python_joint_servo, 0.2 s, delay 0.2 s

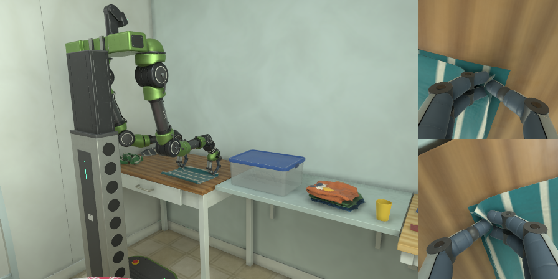R joints -8 8 83 -16 -54 -155, 581 -177 799, 0 0 -100, -98 22 0, 0, tips 0 -6 141, 12 7 144, -12 7 144. L joints -16 10 80 -18 -55 -150, 581 104 799, 0 0 -100, 99 13 0, 0, tips 0 6 142, 12 -7 144, -12 -7 144. Torso joints 677. Base. Camera -864 -1376 1400, 75 64 -20, 65 -76 -2
right.servo_j([-0.136, 0.143, 1.451, -0.278, -0.945, -2.699])
right.gripper.move(0.000)
right.move_thumb(0.000, -0.006, 0.141)
right.move_index(0.012, 0.007, 0.144)
right.move_middle(-0.012, 0.007, 0.144)
left.servo_j([-0.285, 0.179, 1.405, -0.323, -0.952, -2.624])
left.gripper.move(0.000)
left.move_thumb(0.000, 0.006, 0.142)
left.move_index(0.012, -0.007, 0.144)
left.move_middle(-0.012, -0.007, 0.144)
torso.move(0.677)
base.move(0.000, 0.000, 0.000)

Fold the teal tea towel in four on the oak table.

right.servo_j([-0.139, 0.114, 1.484, -0.295, -0.909, -2.682])
right.move_thumb(0.000, 0.011, 0.132)
right.move_index(0.012, -0.009, 0.137)
right.move_middle(-0.012, -0.007, 0.137)
left.servo_j([-0.291, 0.149, 1.440, -0.346, -0.919, -2.604])
left.move_thumb(0.000, -0.012, 0.132)
left.move_index(0.012, 0.008, 0.137)
left.move_middle(-0.012, 0.008, 0.138)
